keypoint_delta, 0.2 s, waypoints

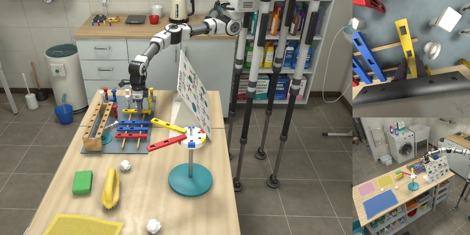R -186 840 1296, -1 100 0, 2 0 100, 22. Base. Camera 1741, 0 57 82, 100 1 0

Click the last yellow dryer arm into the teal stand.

R500500500500499522499499479 B500500500
